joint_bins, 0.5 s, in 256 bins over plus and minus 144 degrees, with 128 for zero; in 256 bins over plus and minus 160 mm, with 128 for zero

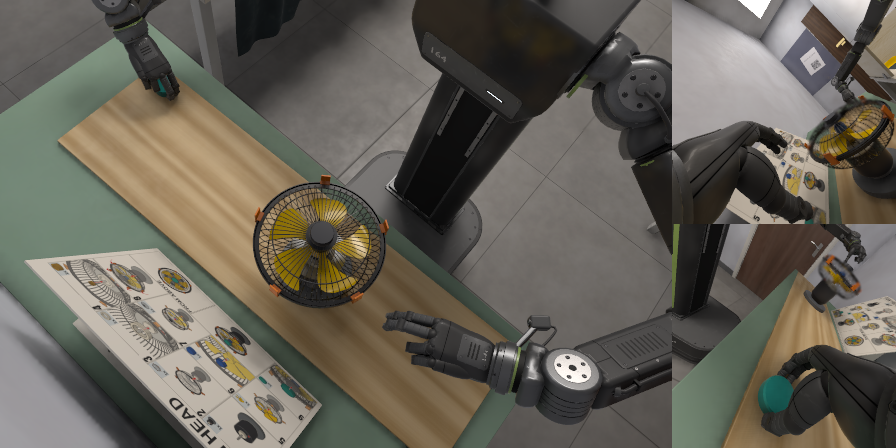R joints 24 74 -41 63 121 -78 -108, 389 -513 22, 0 -1 -100, 17 98 -1, 44, tips 13 10 105, 20 67 105, 5 67 106, -8 34 55, -18 33 50. L joints 52 68 -53 103 136 -44 -64, 508 192 242, 20 -53 -82, -30 77 -57, 69, tips 13 2 104, 20 -80 105, 5 -80 106, -8 -34 55, -18 -33 50. Torso joints 731. Base. Camera 721 147 947, -34 -18 -92, -66 74 10

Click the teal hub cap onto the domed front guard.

128 128 128 128 128 128 128 77 130 153 121 127 116 125 128 116 124 128 128 126 127 128 127 128 128 128 128 128 128 128 221 128 128 128 128 128 128 128 128 128 128 128 128 128 128 128 128 128 128 128
